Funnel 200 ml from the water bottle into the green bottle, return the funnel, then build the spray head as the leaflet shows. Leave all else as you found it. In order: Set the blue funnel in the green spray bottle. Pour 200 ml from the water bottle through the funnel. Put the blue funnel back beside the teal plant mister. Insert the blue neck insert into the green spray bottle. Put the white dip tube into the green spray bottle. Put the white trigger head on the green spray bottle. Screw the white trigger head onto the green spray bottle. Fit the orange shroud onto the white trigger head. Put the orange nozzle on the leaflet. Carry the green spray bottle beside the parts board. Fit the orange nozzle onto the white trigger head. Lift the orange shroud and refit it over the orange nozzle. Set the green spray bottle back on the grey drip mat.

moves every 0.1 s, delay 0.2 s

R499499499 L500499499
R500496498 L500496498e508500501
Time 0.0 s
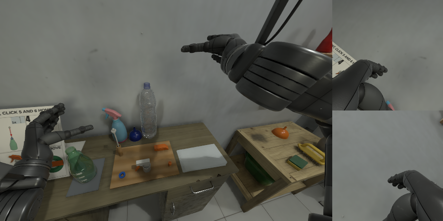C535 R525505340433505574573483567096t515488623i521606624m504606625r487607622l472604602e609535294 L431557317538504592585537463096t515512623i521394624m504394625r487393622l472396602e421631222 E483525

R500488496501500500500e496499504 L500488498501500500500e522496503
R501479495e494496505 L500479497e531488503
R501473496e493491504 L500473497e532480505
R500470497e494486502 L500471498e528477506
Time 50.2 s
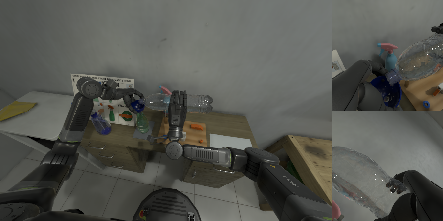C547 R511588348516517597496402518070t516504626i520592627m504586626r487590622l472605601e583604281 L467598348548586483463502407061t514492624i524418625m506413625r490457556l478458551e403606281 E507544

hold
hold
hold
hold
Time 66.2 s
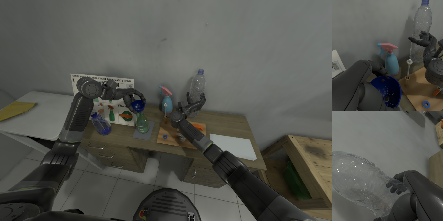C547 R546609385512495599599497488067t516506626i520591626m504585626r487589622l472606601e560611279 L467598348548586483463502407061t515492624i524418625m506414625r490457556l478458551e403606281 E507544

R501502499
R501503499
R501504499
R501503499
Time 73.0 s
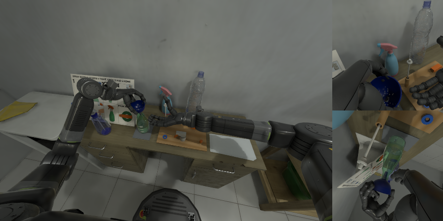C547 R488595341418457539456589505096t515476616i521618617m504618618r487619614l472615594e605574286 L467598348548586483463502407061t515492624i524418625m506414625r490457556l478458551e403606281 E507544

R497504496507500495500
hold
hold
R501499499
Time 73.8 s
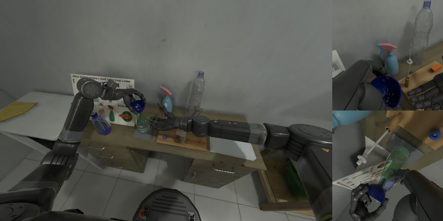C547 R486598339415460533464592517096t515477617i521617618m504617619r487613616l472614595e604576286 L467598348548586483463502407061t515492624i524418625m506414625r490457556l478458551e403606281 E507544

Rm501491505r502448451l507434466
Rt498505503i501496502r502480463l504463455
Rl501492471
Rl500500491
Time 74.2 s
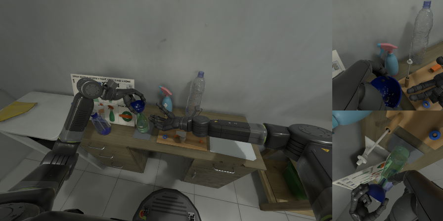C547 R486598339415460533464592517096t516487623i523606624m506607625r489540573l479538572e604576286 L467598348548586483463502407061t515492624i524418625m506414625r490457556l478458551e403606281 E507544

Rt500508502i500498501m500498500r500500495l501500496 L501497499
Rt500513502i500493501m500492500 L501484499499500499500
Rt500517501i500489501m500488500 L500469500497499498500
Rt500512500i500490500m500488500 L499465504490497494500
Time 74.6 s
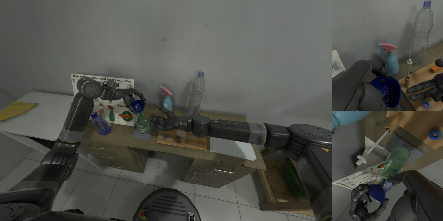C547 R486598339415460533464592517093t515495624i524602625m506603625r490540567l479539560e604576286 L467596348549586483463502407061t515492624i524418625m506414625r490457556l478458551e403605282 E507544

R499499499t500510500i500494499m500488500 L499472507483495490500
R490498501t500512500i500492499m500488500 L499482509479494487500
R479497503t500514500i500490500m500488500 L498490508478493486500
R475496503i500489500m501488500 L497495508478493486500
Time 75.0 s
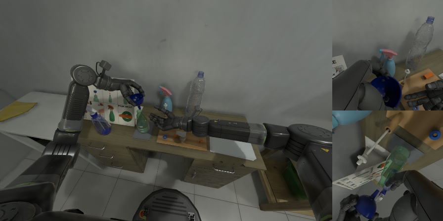C547 R485598339415460533464592517063t515511625i524590626m506587625r490540566l479539560e602576287 L467584350560574470468487406061t515492624i524418625m506414625r490457556l478458551e406600290 E507544

R478497503t500502500i500489500m501489500 L498495508478493486500
R487497501t500502500i500490500m500495500 L499495507479494487500
Ri500495500m500497500 L500496506479494487500
Rt500501500m500498500 L500496505482494488500
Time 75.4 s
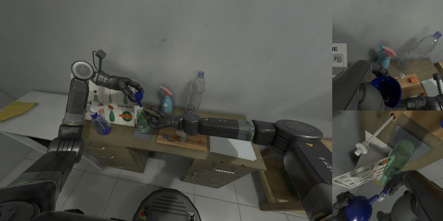C547 R476597341415460533464592517041t515519625i524576626m507574625r490540566l479539560e596576291 L466582353576549457472464411061t515492624i524418625m506414625r490457556l478458551e409599292 E507544

R501499499500499500500t500510498i500495499m500493498r500500498l500501498 L500497504484495490500
Rt500502500i500498500m500499500r500500499l500501500 L500497503488496493500
Rt500499500r500500501 L500498502490497494500
Rm500503501r500500501l500500501 L500498501
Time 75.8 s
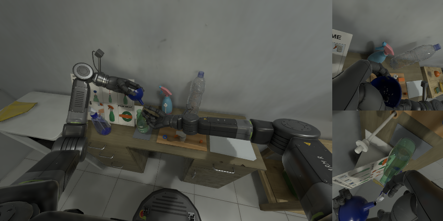C547 R476597341414460533464592517030t515526624i524571625m506569624r490540565l479539559e595576291 L466580355585527454472448419061t515492624i524418625m506414625r490457556l478458551e411600293 E507544

hold
L501498499500500500500
hold
hold
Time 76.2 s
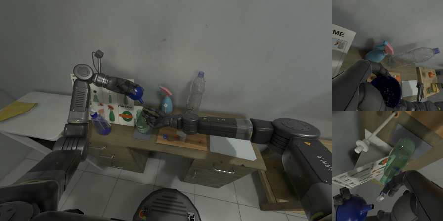C547 R476597341414460533464592517035t515522624i524572626m506572625r490540566l479539560e595576291 L466580356586521454471445421061t515492624i524418625m506414625r490457556l478458551e412600293 E507544

R498493504499497496500t500505500i500494500m500495500
R496487510498494492500
R495482514497492489500t500505500i500494500m500495500
R495485512497492489500t500504500i500494500m500495500
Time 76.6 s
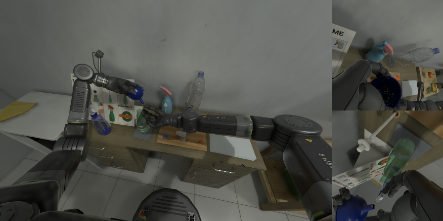C547 R475595343411465530468594514028t515525624i524568626m506568625r490540566l479539560e593566295 L466580356586521454471445421061t515492624i524418625m506414625r490457556l478458551e412600293 E507544

R496486511497493490500t500504500i500494500m500495500
R497488508498495492500t500504500i500494500m500495500
R500492505499497495500t500504500i500494500m500495500
R501496501t500504500i500494500m500495500
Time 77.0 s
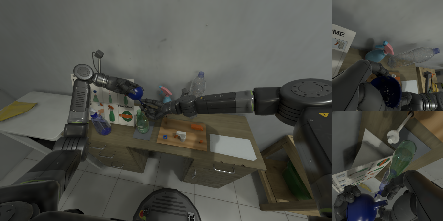C547 R473590347405478522480598508017t515530624i524561626m506562625r490540566l479539560e585543300 L466580356586521454471445421061t515492624i524418625m506414625r490457556l478458551e412600293 E507544

Rt500504500i500493500m500495500
Rt500499500i500493500m500499500
Rt500504498i499497498m500498498r500500499
Rt501510497i499497497m499496497r500500497l500500498
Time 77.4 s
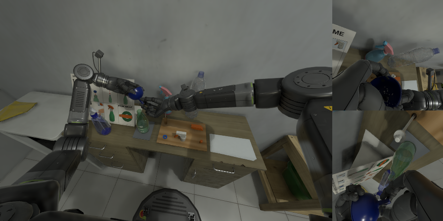C547 R473590348404480521481598507010t515532625i524554627m507559626r490540566l479539560e584540300 L466580356586521454471445421061t515492624i524418625m506414625r490457556l478458551e412600293 E507544

Ri499499498l501500497
Ri499497499r500500497 Lt500495500i500502500m501503500
Rr500500497l501501498 Lt501500500i500500501m500501500
Rt501507498r500500497l500500498 Lt500501500i500499500m500499500
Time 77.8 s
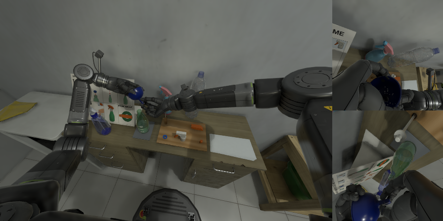C547 R473589348404480521481598507008t515534624i524555625m506558625r490540563l479539557e584540300 L466580356586521454471445421061t515492624i524418625m506414625r490457556l478458551e412600293 E507544

Rr500500497l500500498 Lt500502500i500498500m500498500
Ri499496498m500497499r500500497l500500498 Lt500506500i500492500m500494500r500502502l500501501
Rt500506499l500501498 Lt500510500i500487500m500489500r500502506l501502505
Rr500501498l500501498 Lt500514500i500484500m500486500r500500505l500501504
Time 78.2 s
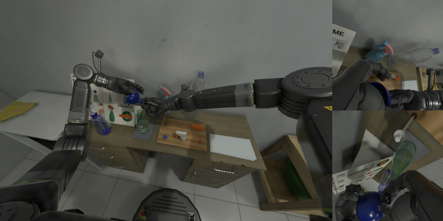C547 R472590348404480521481598507005t516535623i523553625m506557624r490540560l479540554e584540300 L466580356586521454471445421067t515494624i524414625m507411625r490458556l478458551e412600293 E507544

Rr500501498l500501498 Lt500512500i500488500m500489500r500500503l501502504
Lr500500502l501502503
Lr500500502l501501503
Rt499507498m501496500r500501499l500501499 Lr500500502
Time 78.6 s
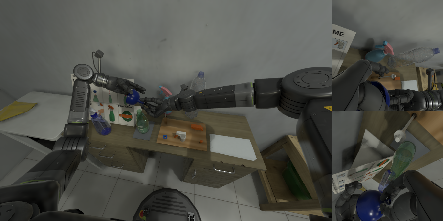C547 R473590348404480521481598507004t516535624i523553624m506557624r490541557l478541552e584540300 L466580356586521454471445421096t515509624i524397625m507397626r490459562l479461556e412600293 E507544

Lr500500502
Lr500500502l500500501
Ri499496500m499495498r499502499 Li500498499l500500501
Lr500501501l500500501
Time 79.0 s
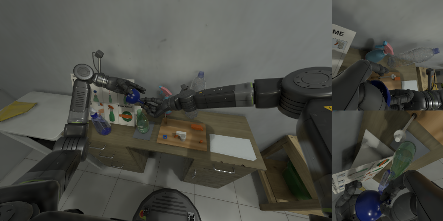C547 R472590348404480521481598507004t515535624i523553624m507557626r490541556l478542551e584540300 L466580356586521454471445421096t515510624i524399626m507396626r490459565l479461558e412600293 E507544

Lr500501501
Rt500509498m500494498 L495492504501500501500
L486482513503500502500
L482477516509499506500
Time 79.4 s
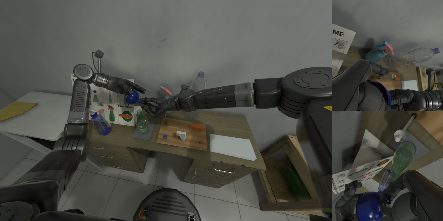C547 R472590348404480521481598507004t515535624i523552626m506556625r490543556l478542551e584540300 L466579356586522454471445421096t515510624i523401626m507396626r490460566l479461559e412600294 E507544

L487479510517499512500
L495483501522499516500
L500486495524499518500
R505501492497503501500 L502489493524499517500
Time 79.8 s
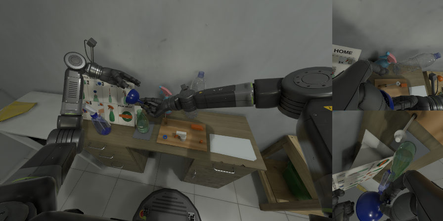C547 R473590348404480521481598507004t515535625i523552626m506556626r490543556l478542551e584540299 L460573361583538459478456413096t515510624i523401626m507396626r490460566l479461559e410593297 E507544

R511506480491509503500 L503490493524499517500
R516511470486514506500 L503491492524499517500
R520513466483517508500 L503490492524499517500
R521513468481519510500t500510496i500496498m500494497e535551483 L503491492524499517500
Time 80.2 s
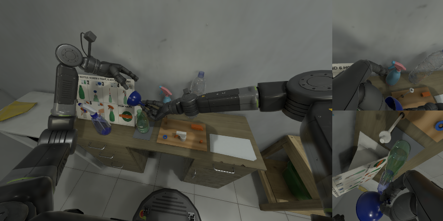C547 R476592342408479533478597499004t515535625i523552626m506556626r490543556l478542551e590544297 L460569360568571481487487402096t515510624i523401626m507396626r490460566l479461559e404590295 E507544

R520512472480519512500t500512496i499495498m500493497 L504491492524499517500
R518512479481519513500t500513495m500492496 L503492492524499517500
R517510486483518515500 L503492492524499517500
R515510492483518517500 L503493492523499516500
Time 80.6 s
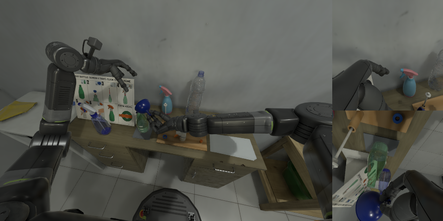C547 R484597332424479562460590481003t515536624i524551625m506556626r490543556l478542551e602566290 L460566358549587510488518402096t515510624i523401626m507396626r490460566l479461559e399590292 E507544

R514509496484517518500 L504494492522500516500
R514508498484517518500 L503495492521500515500e495505491
R514508499485517518500 L502496493519499513500
R513507499485518518500 L502496494516499511500
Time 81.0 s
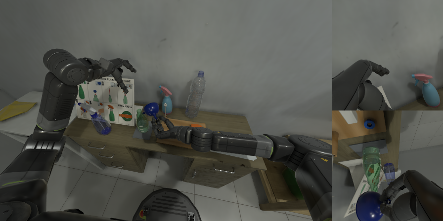C547 R491601331447481583435572475003t515536624i523552625m507556626r490543556l478542551e606588278 L460564357528588538482544412096t515510624i523401626m507396626r490460566l479461559e396591289 E507544

R513507499484518518500 L502497496512500509500
R513507500484518519500 L501498497508500506500
R513507500485517519500 L501498498
R513506501485517518500 L501499499
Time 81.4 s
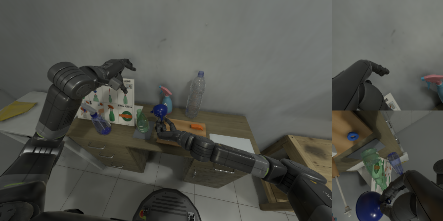C547 R497605332473492596414547480003t515536624i523552625m507556626r490543556l478542551e602605266 L460563356517582554476557421096t515510624i523401626m507396626r490460566l479461559e395592287 E507544

R513505504484517518500
R513506508484517518500
R513506510484516519500
R513505513484515519500
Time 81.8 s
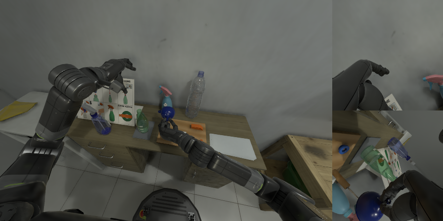C547 R504609334496511599402520494003t515536624i523552625m507556626r490543556l478542551e595617256 L460563356517582555476557422096t515510624i523401626m507396626r490460566l479461559e395592287 E507544

R514504517483515520500
R513504521484515520500
R513504524484514520500
R513503527484514520500
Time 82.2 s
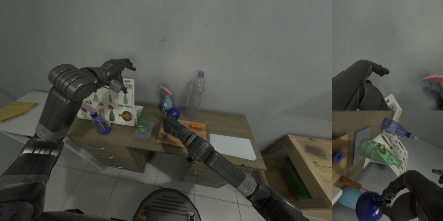C547 R509612341511535593401493514003t515536624i523552625m507556626r490543556l478542551e588622252 L460563356517582555476557421096t515510624i523401626m507396626r490460566l479461559e395592287 E507544

R514503530483513520500
R514503530484513520500
R514502530485513520500
R513502528486512519500
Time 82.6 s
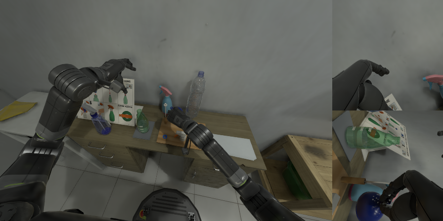C547 R515615352514559580411472536003t515536624i523552625m507556626r490543556l478542551e580624256 L460563356517582555476557421096t515510624i523401626m507396626r490460566l479461559e395592286 E507544

R511502525487510517500e492494516
R510502520489508513500e500492516
R508501515492506510500e503492513
R506500510495505507500e504494509
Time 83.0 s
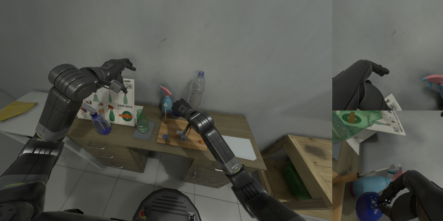C547 R519617362508576565426461555003t515536624i523552625m507556626r490543556l478542551e576622262 L460563356517582555476557421096t515510624i523401626m507396626r490460566l479461559e395592286 E507544

Re503496504
R502499500t500512496i499497499m499491496
hold
hold
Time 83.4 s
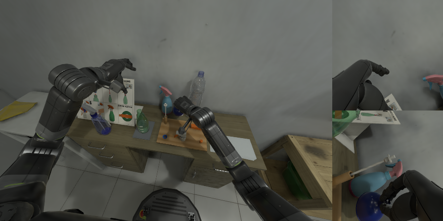C547 R520617365506579561431459560003t515536624i523552625m507556626r490543556l478542551e577620265 L460563356517582554476557421096t515510624i523401626m507396626r490460566l479461559e395592286 E507544

R501504506498500500500
R501510513496500500500
R501513518495500500500e502490515
R502515520495499500500e506486518
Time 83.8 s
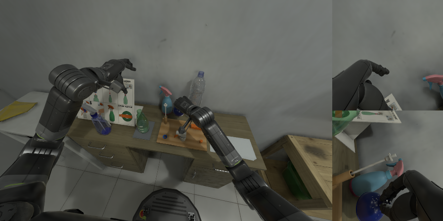C547 R520620367506581559431461561003t515536624i523552626m506556626r490543556l478542551e577619266 L460564356517582555476557421096t515510624i523401626m507396626r490460566l479461559e395592286 E507544

R503515521494500500500e504485519
R503515520494500500500
R502514518495500500500
R501513515496500500500
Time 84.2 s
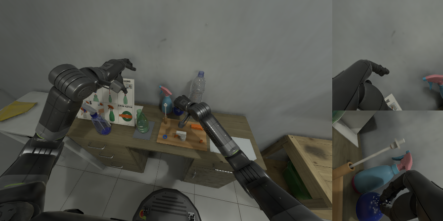C547 R521626375507585552431467564003t515536624i523552626m506556626r490543556l478542551e577613274 L460563356517582554476557421096t515510624i523401626m507396626r490460566l479461559e395592286 E507544

R501512510497500500500
R501511506498500500500
R501509503
R501507501
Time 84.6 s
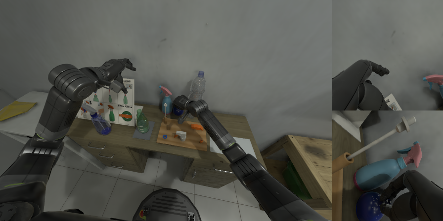C547 R521632380507588548430470565003t515536624i523552626m506556626r490543556l478542551e576611277 L460563356517582555476557421096t515510624i523401626m507396626r490460566l479461559e395592286 E507544

R501505501
R501505502
R501506502
R501506502
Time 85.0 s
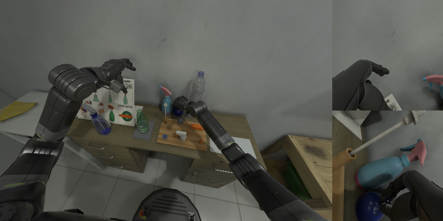C547 R521634382507587548430469565003t515536624i523552626m506557626r490543556l478542551e574611278 L460563356517582555476557421096t515510624i523401626m507396626r490460566l479461559e395592286 E507544

hold
hold
R501504498
hold
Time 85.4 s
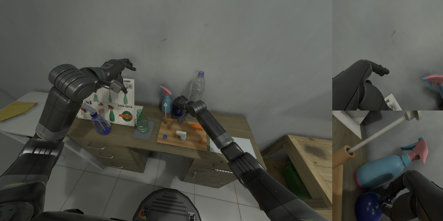C547 R521635383507587548430469565003t514537624i523552626m506558626r490543556l478542551e574610278 L460564356517582554476557421096t515510624i523401626m507396626r490460566l479461559e395592286 E507544

hold
R501499499500500500500
hold
hold
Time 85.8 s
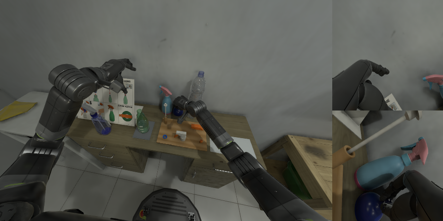C547 R521635383507587548430469565003t514537624i523552626m506558626r490543556l478542551e574610278 L460563356517582554476557421096t515510624i523401626m507396626r490460566l479461559e395592286 E507544

Rt500510497m499488494
R501500498t500506498i500498499m500493496
R502503498t500501500i500499500m500499500
R502504497499500500500t500499500i500501500m500501500
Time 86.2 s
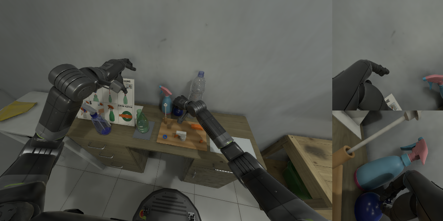C547 R521634383507587548430469565003t514537624i523552626m506557626r490543556l478542551e574610278 L460563356517582555476557421096t515510624i523401626m507396626r490460566l479461559e395592286 E507544

Rt500499500i499502500m500501500
R501502498t500498500i500503500m500501499
Rt500497500i500503500m500502499
Rt501492500i501511500m500507499r500498502l500499502
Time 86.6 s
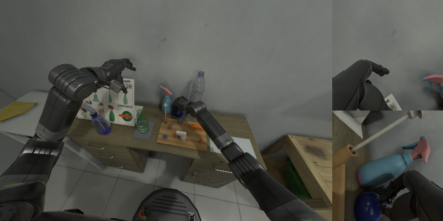C547 R521636382507588547430470565008t514535624i523554626m506561627r490543556l478542551e574611278 L460563356517582554476557421096t515510624i523401626m507396626r490460566l479461559e395592286 E507544

Rt501488500i500514500m500510499r500499504l500499503
Rt501492500m500506499r501497505l501498505
Rt500498501i500505500r500499506l501499503
Rr500500504l501498504
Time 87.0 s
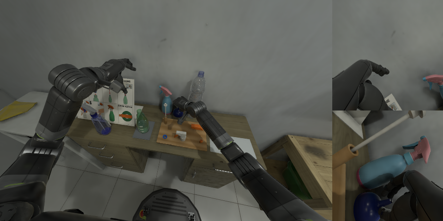C547 R521636382507588547430470565029t515524624i524567626m506569625r490541559l478541554e574611278 L460563356517582555476557421096t515510624i523401626m507396626r490460566l479461559e395592286 E507544

Rt500501500r500501503
Rr500500502l501499503 L505504498501503502500
Rr500500502l500500502 L514515496501510505500
Rm500499500 L525529493502517509500
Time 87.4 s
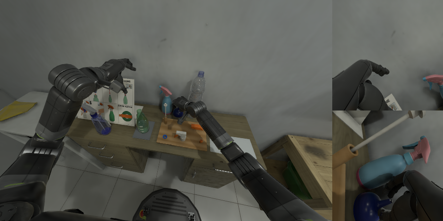C547 R521636382507588547430470565028t515525624i524568626m506569625r490541564l479539558e574611278 L460564356517582555475557422096t515510624i523401626m507396626r490460566l479461559e395593286 E507544

Rr500500501 L533539488503523512500
R501492498 L537545482503526514500
R500475495 L538546476503527515500
R499459487 L538546472503526514500
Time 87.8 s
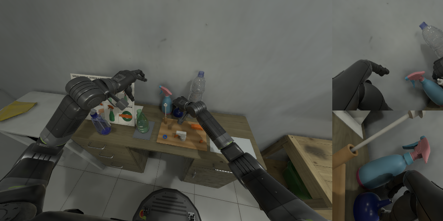C547 R521635382507588547430470565028t515525624i524568626m506568625r490540566l478539560e574611278 L472579351519583552445553435096t515510624i523401626m507396626r490460566l479461559e393596281 E507544

R498450473e516495499 L538545469502526514500
R502452461500501501500e521498493 L538544466502526514500
R515458455501503502500 L537542465502527514500
R529465454501505504500 L536543466502527514500
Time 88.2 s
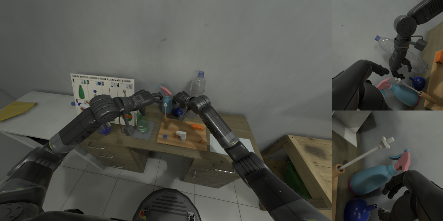C547 R521617373506588548431469565028t515525624i524568626m506568625r490540566l478539560e580609277 L488598340520586548416540463096t515510624i523401626m507396626r490460566l479461559e393599279 E507544

R539469455501506505500 L537544469502527514500
R544472457500507506500 L538544472502526514500
R547473458501509507500 L538544474502526514500
R550473462502511509500 L535542476503525513500
